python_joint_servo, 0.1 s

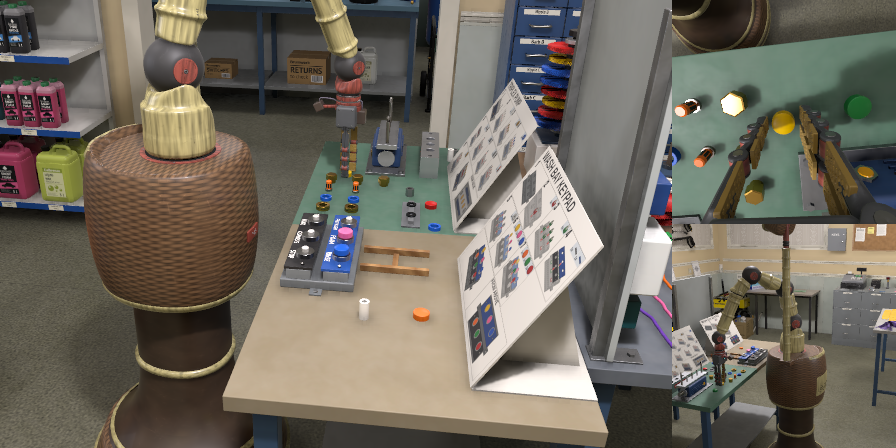R joints -50 13 43 99 0 25 46, 335 368 846, 0 0 -100, -8 100 0, 41. Torso joints 243. Base. Camera 736 -1305 1498, -22 87 -43, 97 26 2
arm.servo_j([-0.879, 0.228, 0.753, 1.721, -0.005, 0.439, 0.804])
arm.gripper.move(0.041)
torso.move(0.243)
base.move(0.000, 0.000, 0.000)

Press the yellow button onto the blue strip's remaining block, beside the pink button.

arm.servo_j([-0.879, 0.226, 0.755, 1.721, -0.004, 0.434, 0.803])
arm.gripper.move(0.001)
